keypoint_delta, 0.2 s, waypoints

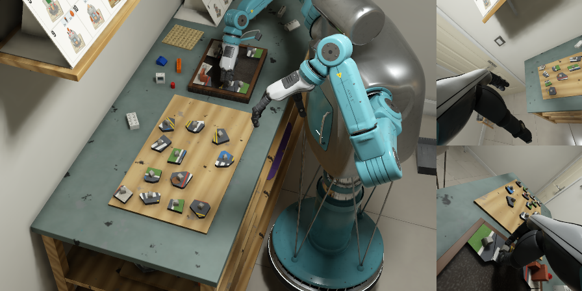R 66 1457 1732, 0 100 0, -35 0 -94, 9, tips 15 30 124, 15 64 125, 7 43 73. L 168 1034 1102, 0 100 0, 98 0 21, 96, tips 15 12 123, 21 -106 124, 4 -106 125. Base. Camera 1509, 1 72 70, 100 -2 0

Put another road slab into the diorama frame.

R500494500502500504498500496t500497500i500503500m500500501
